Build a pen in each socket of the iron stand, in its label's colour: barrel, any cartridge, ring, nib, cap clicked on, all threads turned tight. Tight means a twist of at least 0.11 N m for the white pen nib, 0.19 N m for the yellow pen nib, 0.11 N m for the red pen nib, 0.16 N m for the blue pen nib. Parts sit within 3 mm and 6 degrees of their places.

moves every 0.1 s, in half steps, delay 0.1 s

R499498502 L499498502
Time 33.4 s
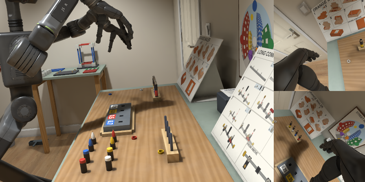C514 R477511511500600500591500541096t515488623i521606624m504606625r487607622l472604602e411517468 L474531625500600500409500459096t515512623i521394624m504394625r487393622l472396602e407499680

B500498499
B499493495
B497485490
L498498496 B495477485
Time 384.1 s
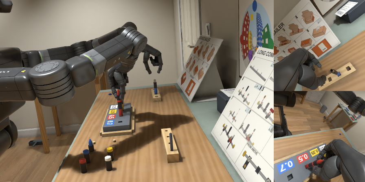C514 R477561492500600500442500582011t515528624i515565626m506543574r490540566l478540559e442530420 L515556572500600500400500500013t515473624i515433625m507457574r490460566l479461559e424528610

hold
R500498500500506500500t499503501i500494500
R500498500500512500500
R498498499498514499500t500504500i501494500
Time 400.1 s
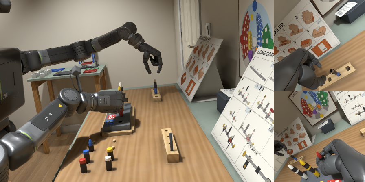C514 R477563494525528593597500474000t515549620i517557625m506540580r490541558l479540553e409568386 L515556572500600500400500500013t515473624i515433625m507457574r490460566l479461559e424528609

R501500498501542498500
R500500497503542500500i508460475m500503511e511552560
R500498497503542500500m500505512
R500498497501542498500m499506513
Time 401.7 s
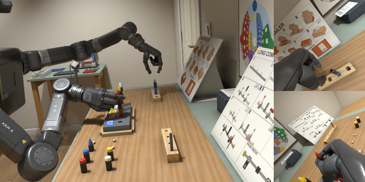C514 R479564493591528531532500405000t518548620i517555624m507538581r490541558l479540553e415593438 L515556572500600500400500500013t515473624i515433625m507457574r490460566l479461559e424528609

Ri508462477m499501510
Rt501523485i503480491m499501505
Rt500499500i500501501m500501500
Rt500497499i500502500
Rt500497499i499502500
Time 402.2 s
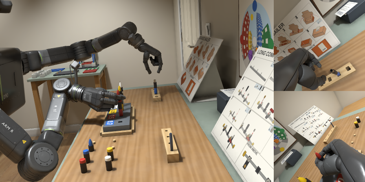C514 R479564493591528530532500405000t518546620i518556625m508538581r490541558l479540553e415593438 L515556572500600500400500500013t515473624i515433625m507457574r490460566l479461559e424528609

Ri499502500m500500501
Rt500499500
Rt499488502i499509500m499501499r500500502l500499502
Rt498483504i499507500m499504495r500499504l500499503
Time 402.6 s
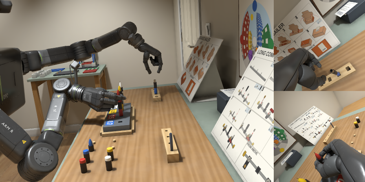C514 R479564492591528530531500405000t518542620i516559625m508538581r490541558l479540553e415593438 L515556572500600500400500500013t515473624i515433625m507457574r490460566l479461559e424528610

Rt498485503m498503497l500499503
Rt498493502m499504496r500498503
Rt499499501r500500502l500500502
Ri500501500r500500502
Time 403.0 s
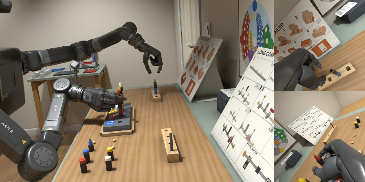C514 R479564492591528530531500405013t516526624i515566625m507542577r490539562l479539556e415593438 L515556572500600500400500500013t515473624i515433625m507457574r490460566l479461559e424528610

Rr500500502l500500502
Rr500500502
Rl500500502
R497492497t500503500i500499500r500501501 L498498496
R497464497t500506499i500496499m500500499 L497506488
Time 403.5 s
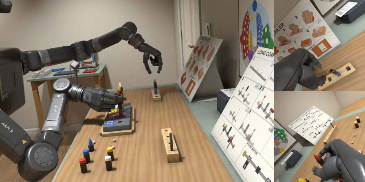C514 R479564492591528530531500405013t515527624i516567625m507543575r490539565l478539559e415593438 L515556572500600500400500500013t515473624i515433625m507457574r490460566l479461559e424528610

R500430497499498502500t502524492i503478493m500500497r500501498l501501499 L498516478
R501402496489490507500t500501500i500499500m499500500r500500501l501500500e552450521 L498520473
R505388491480480515500t501514495i502488496m500500499r500500499l500500499e562436516 L499516476
R512382479471472520500t499489503i498510503m500500501r500500501l500500501e556436519 L498506483
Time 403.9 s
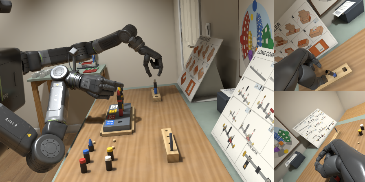C514 R480549492589532533536496407000t516539622i517557623m506543574r491540565l479539559e421588441 L515560568500600500400500500013t515473624i515433625m507457574r490460566l479461559e424529609

R522390463467468525500e543448527
R538424440466468526500t499489503i498509503e532456495
R553458422466468524500
R561494408466466524500e514470403 L498498499
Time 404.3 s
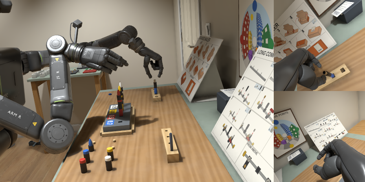C514 R485531484573555541557485419008t515531624i515564625m507543574r491540566l479539560e431576444 L515560567500600500400500500013t515473624i515433625m507457574r490460566l479461559e425529608

R559518404466466524500e501472383
R556530404466468524500e491476390
R552534406467468525500
R548534405467466525500
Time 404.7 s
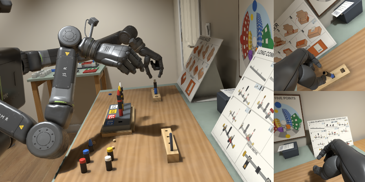C514 R497536465552576539577479439009t515530624i515564626m507543574r491540566l479539560e432570424 L515560567500600500400500500013t515473624i515433625m507457574r490460566l479461559e425529608

R545536403467466525500
R542536400466468524500
R539536400466468524500
R535534399466466524500
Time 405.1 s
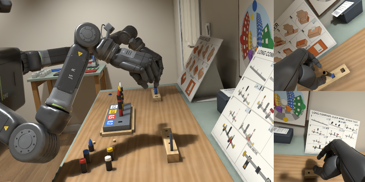C514 R506544445529591529592482464009t515530624i515564626m507543574r491540566l479539560e429565409 L515561567500600500400500500013t515473624i515433625m507457574r490460566l479461559e425529608

R529534400466466524500
R525536399466468524500
R522534402468470523500
R518528417475476518500
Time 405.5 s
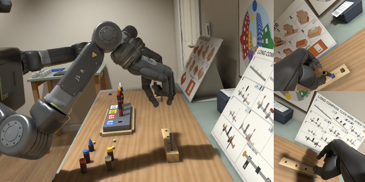C514 R512552424508599510599493490009t515530624i515564626m507543574r491540566l479539560e428557400 L515560567500600500400500500013t515473624i515433625m507457574r490460566l479461559e425529608

R514522434483484512500
R506512464
R500502487497498500500
R498498499498500499500
